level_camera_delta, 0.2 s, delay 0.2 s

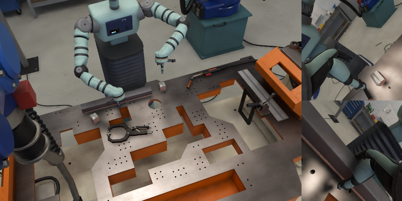R -324 1408 1270, 2 100 10, -34 -8 94, 75, tips 13 -3 104, 17 85 105, 3 84 105. L -10 1231 1386, 0 100 0, 22 0 -98, 75, tips 13 4 104, 18 -83 106, 3 -83 105. Base. Camera 1435, -5 75 66, 100 6 0

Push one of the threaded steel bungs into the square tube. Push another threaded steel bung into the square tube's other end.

R500497500500500500495t499501500i500495500m500497500 L500500500500500500499t500500500m500501500 B500500500
